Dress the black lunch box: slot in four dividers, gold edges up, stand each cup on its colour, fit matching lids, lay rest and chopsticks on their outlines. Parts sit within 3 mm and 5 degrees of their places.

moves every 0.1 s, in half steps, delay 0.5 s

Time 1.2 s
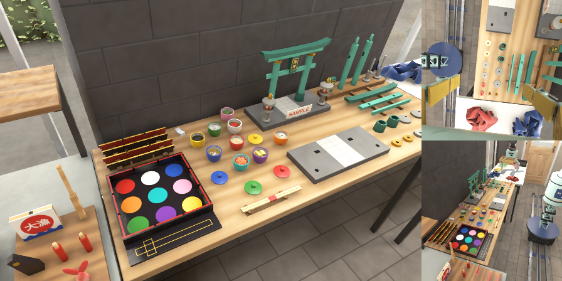C541 R697606463500600500458500591176e725423404

hold
B501500500
B505500500
B511500500
B517500500
B523501500
B528501500
B533500500
B537500501
B542501501
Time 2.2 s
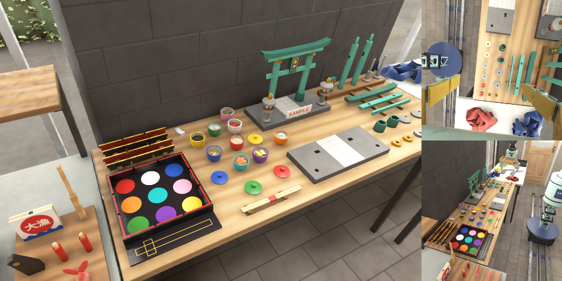C541 R695606462500600500458500591176e723423403

B546501500
B550500500
B554501500
B558501501
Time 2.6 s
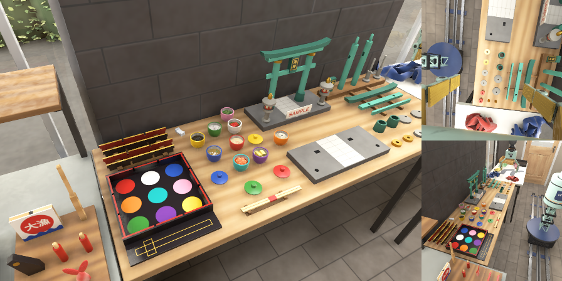C541 R685606457500600500458500591176e712423398

B561501501
B563501500
B565500500
B567501501
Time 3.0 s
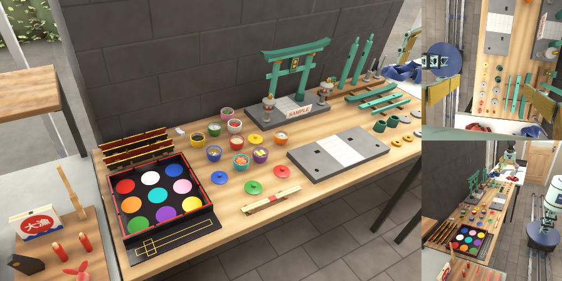C541 R667606448500600500458500591176e694423389

B568501501
B569501500
B570501500
B570500501
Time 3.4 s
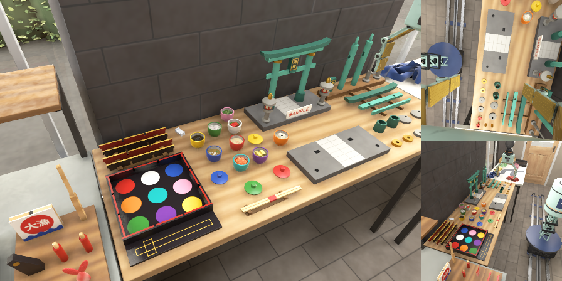C541 R643606436500600500458500591176e671423378

B570501501
B569501500
B567500500
B565501501
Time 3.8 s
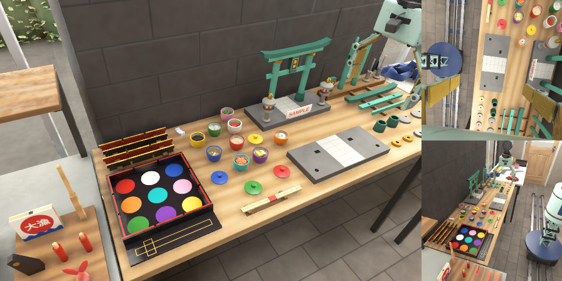C541 R616606423500600500458500591176e644423364

B563501501
B561500500
B558501500
B555501500
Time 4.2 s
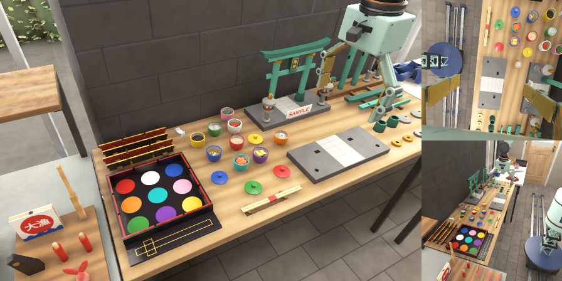C541 R588606410500600500457500590176e616423351

B551500501
B547500501
B543500500
B538500500
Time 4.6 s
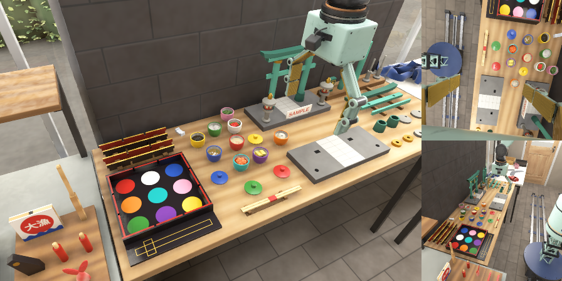C541 R563606398500600500457500590176e591423339

B533501500
B528501500
B523500500
B518500501
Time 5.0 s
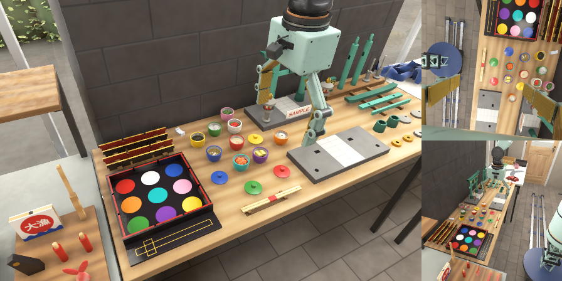C541 R542606388500600500457500590176e570423329

B513500500
B507500500
hold
hold
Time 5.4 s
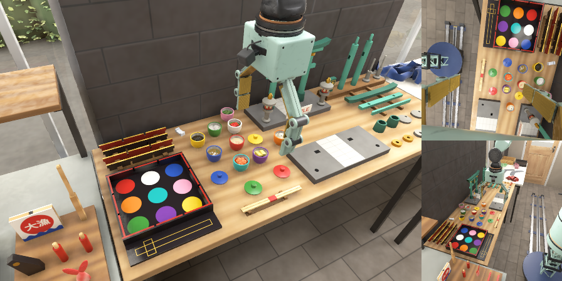C541 R529606381500600500457500590176e557423322

hold
hold
hold
R483506508500500500460
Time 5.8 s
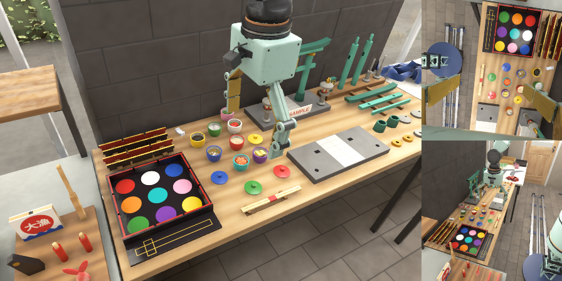C541 R524606379500600500457500590176e552423320

R462514518500500500460
R437522529500500500460
R422526537
R410530541502500502460
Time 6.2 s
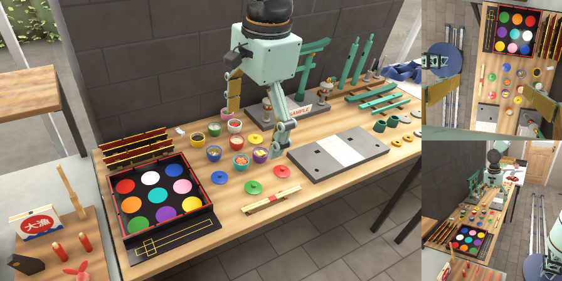C541 R524606379500600500457500590176e552423320

R408530543502500502460
R408528543502498502460
R408530543502498504460
R410532543502500504460
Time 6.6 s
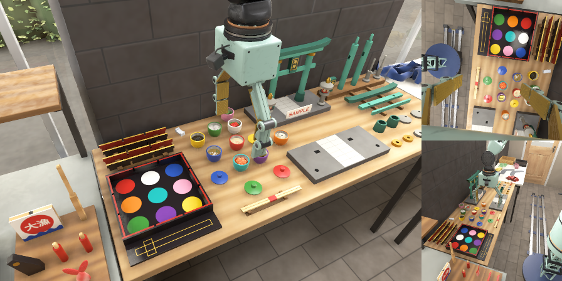C541 R514610383501600499457501590159e547427323

R410530543502500504460
R408530543504500504460
R408532543505500506460
R408532543505500506460
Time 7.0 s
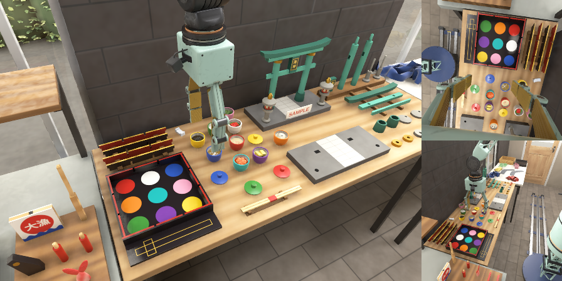C541 R494616392502600499457502590115e534438330

R410530545502500504470
R408530543502498504500
R410532543
R420528539
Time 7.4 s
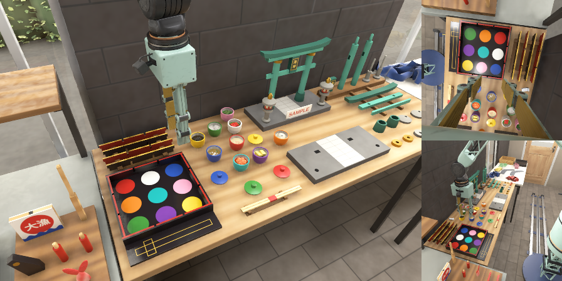C541 R474622401502600499457502590057e521451335

R431524534
R449518526
R466512516
R483504508
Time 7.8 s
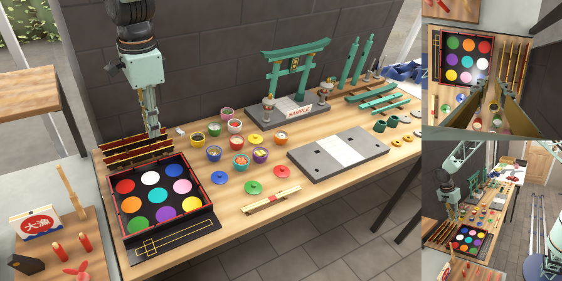C541 R455629411502600498456503590020e510467340

hold
hold
hold
hold
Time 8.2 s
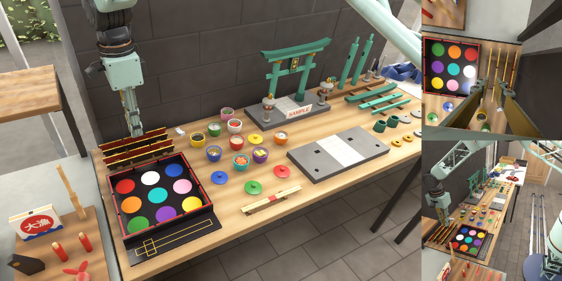C541 R441634417502600498456502590020e502481344

R500510500e500508500
R500526500e500526500
R500542500e500540500
R500544500e500542500
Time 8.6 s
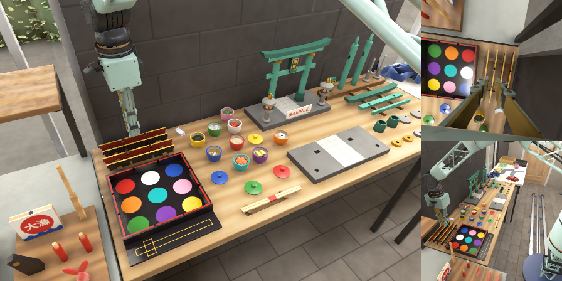C541 R440634418500600500456501590020e501482344

R498534502e502534498
R498518500e502520498
R500504500
hold
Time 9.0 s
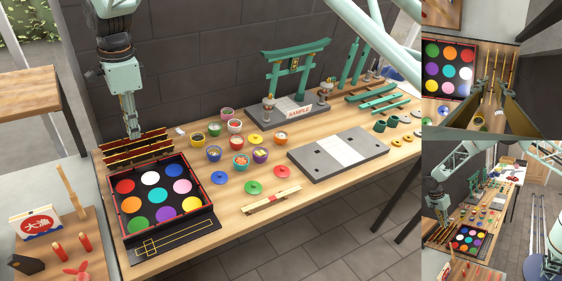C541 R440638418500600500456500590020e501484344

hold
hold
R503520506
R503538512
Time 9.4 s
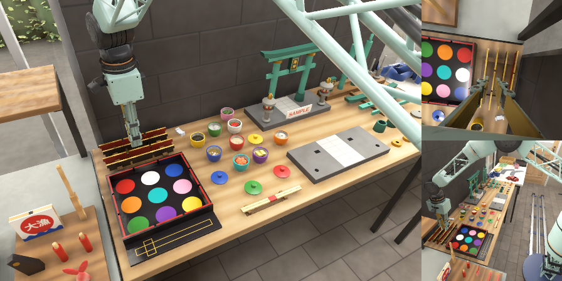C541 R440644418500600500456500590020e501491344

R503548512
R503540508
R502532504
R500530502
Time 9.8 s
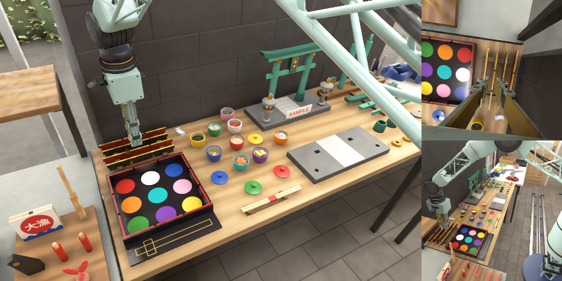C541 R440644418500600500456500590020e501491344

R500516500
hold
hold
hold
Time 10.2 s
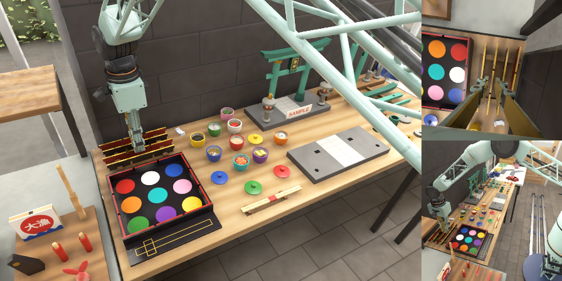C541 R441653420500600499456501590020e500498347

hold
R500500500502502500480
hold
R500500498500500500500
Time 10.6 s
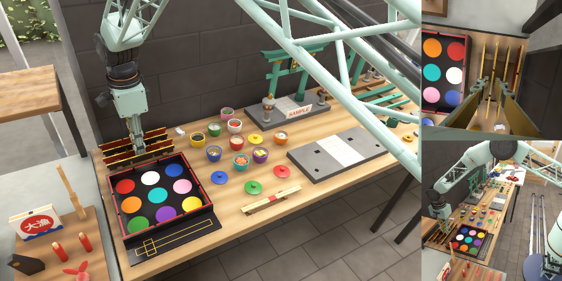C541 R441656420500600500456500590020e500500348

hold
hold
hold
hold
hold
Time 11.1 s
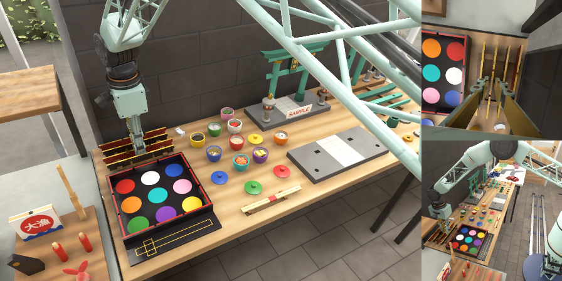C541 R441657420500600501457500590016e500500347

R500476500
R502456496
R515446470
R527458440
R539472417
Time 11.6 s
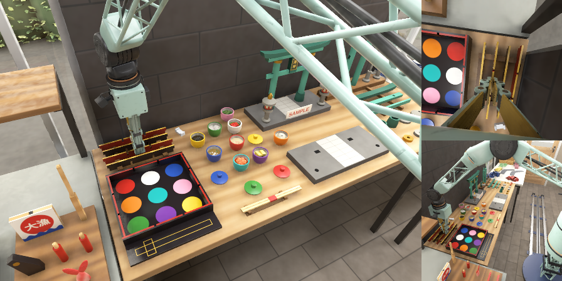C541 R441657420500600500457500590004e500500347

R545488404
R549502400
R549500400
R547498402
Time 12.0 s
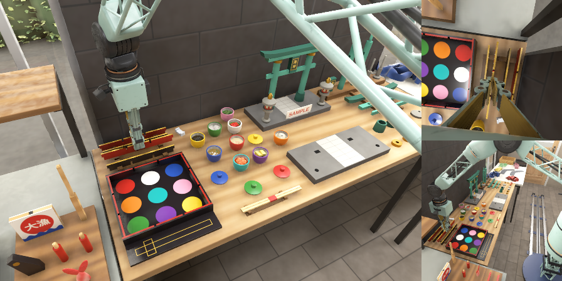C541 R443648416500600501457499590004e501492345

R547500402
R544502408
R537504421
R526512445
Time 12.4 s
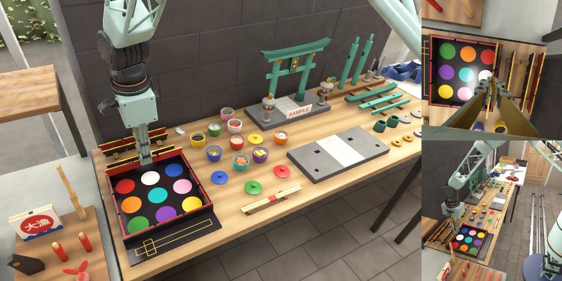C541 R453646395499600502457497590004e505475335

R516516468
R507514487
R502506496
hold
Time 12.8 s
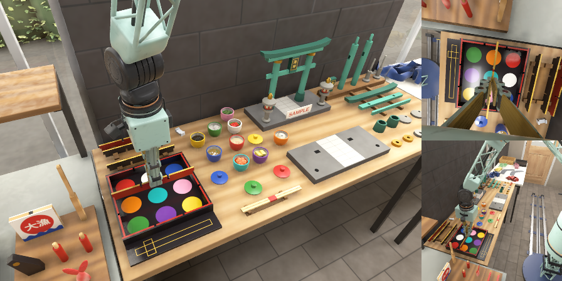C541 R462646374499600502457497590004e507464326

hold
hold
hold
hold
